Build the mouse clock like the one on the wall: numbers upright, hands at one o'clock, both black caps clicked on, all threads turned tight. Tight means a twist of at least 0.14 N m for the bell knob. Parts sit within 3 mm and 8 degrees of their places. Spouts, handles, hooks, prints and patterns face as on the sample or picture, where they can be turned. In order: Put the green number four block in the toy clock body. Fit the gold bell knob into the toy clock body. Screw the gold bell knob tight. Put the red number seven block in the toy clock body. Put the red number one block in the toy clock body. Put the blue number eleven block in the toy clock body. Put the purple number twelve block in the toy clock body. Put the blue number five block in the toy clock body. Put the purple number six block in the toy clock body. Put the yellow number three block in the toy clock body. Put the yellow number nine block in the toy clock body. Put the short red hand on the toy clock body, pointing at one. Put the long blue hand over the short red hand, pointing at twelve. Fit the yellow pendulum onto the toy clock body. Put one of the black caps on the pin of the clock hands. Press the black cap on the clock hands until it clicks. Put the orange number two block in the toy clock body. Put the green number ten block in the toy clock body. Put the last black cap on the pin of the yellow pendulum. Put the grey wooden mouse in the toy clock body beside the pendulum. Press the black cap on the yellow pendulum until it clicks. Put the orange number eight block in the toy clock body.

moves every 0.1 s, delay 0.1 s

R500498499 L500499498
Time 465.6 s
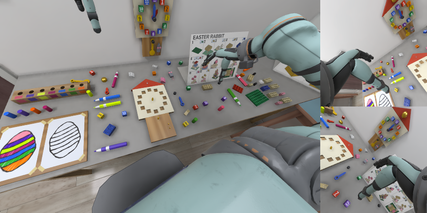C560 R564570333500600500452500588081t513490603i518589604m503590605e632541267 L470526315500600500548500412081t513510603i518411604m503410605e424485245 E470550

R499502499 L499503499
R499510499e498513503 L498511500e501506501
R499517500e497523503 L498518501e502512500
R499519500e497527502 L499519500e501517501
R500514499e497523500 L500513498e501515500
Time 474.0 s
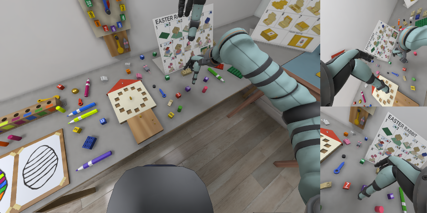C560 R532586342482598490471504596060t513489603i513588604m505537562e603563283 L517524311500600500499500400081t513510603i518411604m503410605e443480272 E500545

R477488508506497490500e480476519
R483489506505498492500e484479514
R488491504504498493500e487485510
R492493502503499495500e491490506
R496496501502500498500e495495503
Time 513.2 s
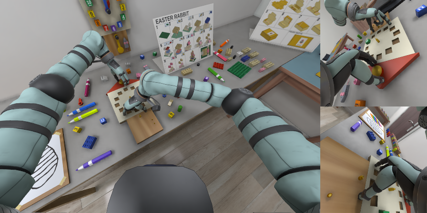C560 R473612305499600500402499483061t513489602i513588604m505537562e566573294 L450610352499600496413501550043t513489605i520434606m505434605e426560297 E500545

L501499499500487500500
L501499499500473500500
L499500499500461500500
L499499500500454499500
L500499500501451499500e456506471
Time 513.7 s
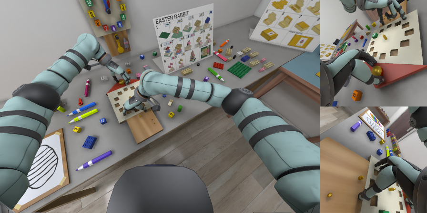C560 R473612305499600500402499483061t513489602i513588604m505537562e566573294 L450610352500600495400500507042t513488605i520434606m505433605e406566287 E500545

L501499500501450499500
L500499500500451499500
L500500500500451499500
L500500500501451499500
L501499500501451499500
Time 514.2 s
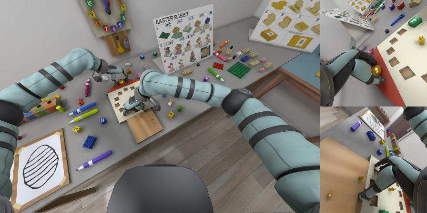C560 R473612305499600500402499483061t513489602i513588604m505537562e566573294 L450611353503600497435500424042t513488605i520434606m505433605e391562277 E500545

L501499500500451500500
L500499501500451500500
L499498501501450500500
L499499501500450500500
L499499501500450500500
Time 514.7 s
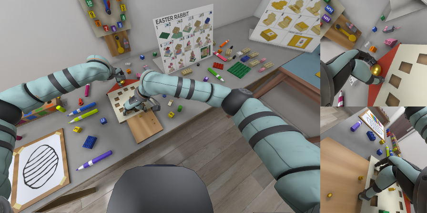C560 R473612305499600500402499483061t513489602i513588604m505537562e566573294 L450610353505600502522501403042t513488605i520434606m505433605e397563282 E500545

L500499500500451501500t500498500i500502500m500503500
L500499499500456502500t500495500i500505500m500505500
L500499499499464501500t500495500i500505500m500505500
L500499500499478501500t500495500i500505500m500505500
L500499500499493501500t500495500i500506500m500505500
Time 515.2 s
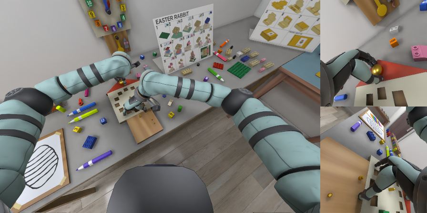C560 R473612305499600500402499483061t513489602i513588604m505537562e566573294 L450610353502600505585501447033t513484605i520438606m505438605e412565291 E500545

L500499500500512500500t500495500i500506500m500505500
Rt502506501 L500499500500527500500t500501500i500506500m500505500
L500500499500538500500t500496499i500502499m500502499
L501500499499546500500t500491498i500503499m500503499
L502500499499549500500t500486497i499505498m500505498e469494480
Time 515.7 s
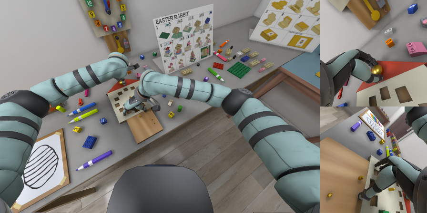C560 R473612305499600500402499483061t513489602i513588604m505537562e566573294 L450610353503600503556501417028t513482605i520442606m505442606e401566284 E500545

L502499500500550499500t500488497i499506498
L501499500500550499500i499508498m500507497
L501499499500549499500t501489498
L502499499500549499500i499507499
L502499499500549499500t502488498
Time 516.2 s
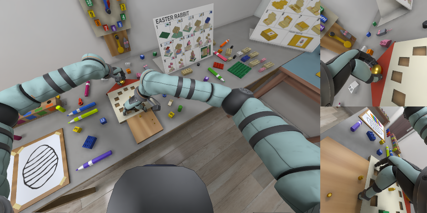C560 R473612305499600500402499483061t513489602i513588604m505537562e566573294 L450610353504600499466500406026t512481604i520442605m506441605e391561276 E500545

L501498499500549499500
L501499499500550500500
L502499498500550500500
L502498498500550500500
L502499498500550500500
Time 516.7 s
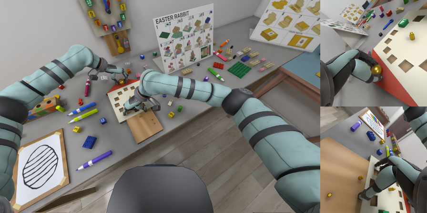C560 R473612305499600500402499483061t513489602i513588604m505537562e566573294 L450610352502600496404501470026t512481605i520443606m506442605e401564284 E500545

L502499498500549500500t503490498i500505499m500505499
L501498497500544500500t501496500i500501500m500502500
L501498498500537501500t499500500i500499500m500499500
L501498498500523501500t499500500i500498500m500498500
Lt500500499i500497500m500497500
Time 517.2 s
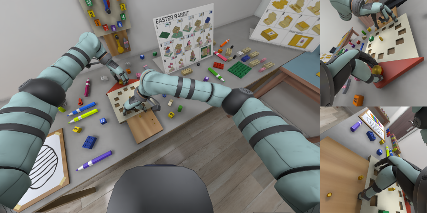C560 R473612305499600500402499483061t513489602i513588604m505537562e566573294 L450610352500600496412502547029t512484605i520443606m505442605e425560296 E500545

Lt500500499i500497500m500496500
L500499498500500502500t500503500i500494500m500494500
L500499498t500505500i500493500m500494500
hold
Lt501501500
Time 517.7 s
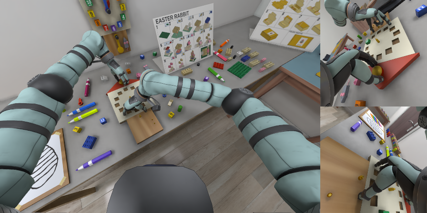C560 R473612305499600500402499483061t513489602i513588604m505537562e566573294 L450610352499600496413501550041t512488605i520435606m506435605e425560297 E500545

Rt502506501 L500499499m500499500
hold
Lt500499500
hold
L500499499500499500500
L500499499500487500500
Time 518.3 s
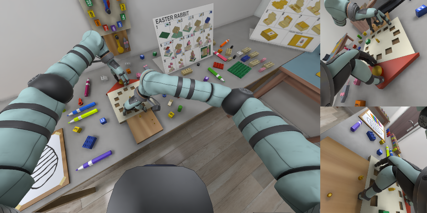C560 R473612305499600500402499483061t513489602i513588604m505537562e566573294 L450610352499600496413501550042t513488605i520434606m506433605e425559297 E500545

L500499499500473500500
L499500499500461500500
L500500499500454500500
L500500500500451499500
L500499500501450499500
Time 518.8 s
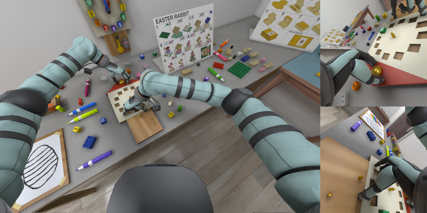C560 R473612305499600500402499483061t513489602i513588604m505537562e566573294 L450610352501600495402500480042t513488605i520434606m506433605e402565284 E500545

L500499500501450499500
L500500500501451499500
L500499500501451499500
L501499500500451499500
Rt503506501 L501499501500451499500e505504503
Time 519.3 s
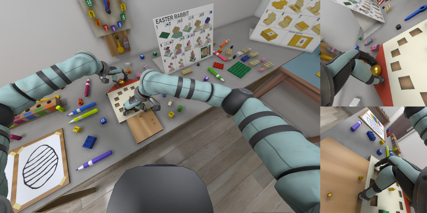C560 R473612305499600500402499483061t513489602i513588604m505537562e566573294 L450610353504600499458500409042t513488605i520434606m506433605e390561277 E500545

L500499501500450500500
L499499501500450500500
L499499501501450501500
L499499500500450501500
L500499500500451501500t500498500i500502500m500502500
